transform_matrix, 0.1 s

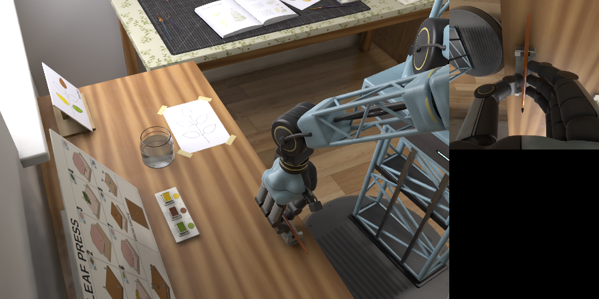R 461 -12 39, 0 0 -100, 99 -13 0, 4, tips 0 -13 175, 30 14 178, 0 14 178, -30 14 178. Camera 925 460 910, -37 -60 -71, -85 52 1
matrix: 0.126 0.992 -0.005 0.461 0.992 -0.127 -0.001 -0.012 -0.002 -0.005 -1.000 0.039; gripper: 0.004; thumb: 0.000 -0.013 0.175; index: 0.030 0.014 0.178; middle: 0.000 0.014 0.178; ring: -0.030 0.014 0.178

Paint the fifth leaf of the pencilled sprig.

matrix: 0.246 0.969 -0.005 0.465 0.969 -0.246 0.000 -0.024 -0.002 -0.005 -1.000 0.069; gripper: 0.000; thumb: 0.000 -0.003 0.171; index: 0.030 0.008 0.176; middle: 0.000 0.008 0.176; ring: -0.030 0.009 0.176
